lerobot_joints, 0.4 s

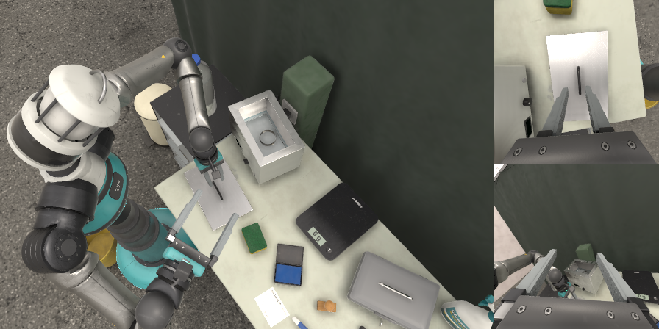R joints 33 27 13 134 -85 80 16, 353 -77 1250, 38 92 -7, 83 -38 -40, 80. L joints 65 60 -96 131 -122 69 19, 292 144 844, 11 -14 -99, -83 -56 -1, 32. Torso joints 269. Camera 445 -304 1988, -4 41 -91, 100 8 -1
{"right_j1.pos": 32.9, "right_j2.pos": 27.0, "right_j3.pos": 13.4, "right_j4.pos": 133.5, "right_j5.pos": -84.6, "right_j6.pos": 80.4, "right_j7.pos": 15.9, "right_grip.pos": 100, "left_j1.pos": 65.3, "left_j2.pos": 60.3, "left_j3.pos": -96.0, "left_j4.pos": 130.5, "left_j5.pos": -121.6, "left_j6.pos": 68.6, "left_j7.pos": 18.8, "left_grip.pos": 41, "t1.pos": 269.3}

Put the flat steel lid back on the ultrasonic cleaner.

{"right_j1.pos": 32.9, "right_j2.pos": 27.0, "right_j3.pos": 13.4, "right_j4.pos": 133.5, "right_j5.pos": -84.6, "right_j6.pos": 80.4, "right_j7.pos": 15.8, "right_grip.pos": 100, "left_j1.pos": 64.9, "left_j2.pos": 59.7, "left_j3.pos": -96.3, "left_j4.pos": 130.4, "left_j5.pos": -122.1, "left_j6.pos": 68.5, "left_j7.pos": 18.0, "left_grip.pos": 41, "t1.pos": 269.3}
